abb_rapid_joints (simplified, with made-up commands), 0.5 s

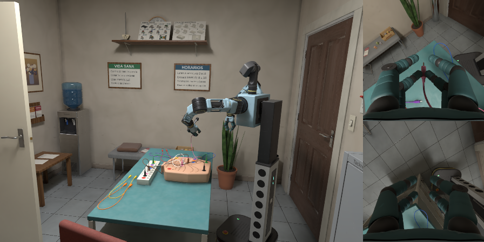R joints -38 132 9 124 -82 48 50, 373 -321 191, -2 -10 -99, -100 0 2, 24, tips 18 -20 131, 19 20 131, -19 20 131, -19 -20 131. L joints 102 66 -128 109 -35 34 169, 451 146 225, 12 -76 -63, -96 7 -27, 18, tips 19 17 131, 19 -17 131, -19 -10 130, -19 11 130. Torso joints 828. Base. Camera -616 1716 693, 60 -77 -19, -79 -62 2
T_ROB_R: MoveAbsJ [-37.6,132.4,8.7,124.3,-81.5,48.3,49.8], v10, fine, tool0;
T_ROB_R: g_MoveTo 23.6;
T_ROB_R: Set_thumb [18.3,-19.6,131.0];
T_ROB_R: Set_index [18.6,20.1,131.2];
T_ROB_R: Set_middle [-18.6,20.0,131.3];
T_ROB_R: Set_ring [-18.6,-19.6,131.2];
T_ROB_L: MoveAbsJ [102.2,65.5,-128.4,109.0,-35.0,33.5,168.6], v10, fine, tool0;
T_ROB_L: g_MoveTo 17.6;
T_ROB_L: Set_thumb [18.5,17.1,130.6];
T_ROB_L: Set_index [18.6,-16.7,131.4];
T_ROB_L: Set_middle [-18.6,-9.6,129.9];
T_ROB_L: Set_ring [-18.6,10.8,130.2];
Set_torso [827.6];
Set_base [0.0,0.0,0.0];

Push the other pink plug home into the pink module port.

T_ROB_R: MoveAbsJ [-37.6,132.4,8.7,124.2,-81.5,48.3,49.8], v10, fine, tool0;
T_ROB_R: g_MoveTo 23.2;
T_ROB_R: Set_index [18.6,19.9,130.8];
T_ROB_R: Set_middle [-18.6,20.3,131.1];
T_ROB_R: Set_ring [-18.6,-19.5,131.2];
T_ROB_L: MoveAbsJ [121.4,86.1,-131.9,110.9,-63.7,55.9,168.3], v300, fine, tool0;
T_ROB_L: g_MoveTo 17.8;
T_ROB_L: Set_index [18.6,-17.0,131.5];
T_ROB_L: Set_middle [-18.6,4.3,122.9];
T_ROB_L: Set_ring [-18.6,-3.9,123.2];
Set_base [-0.1,0.0,0.0];
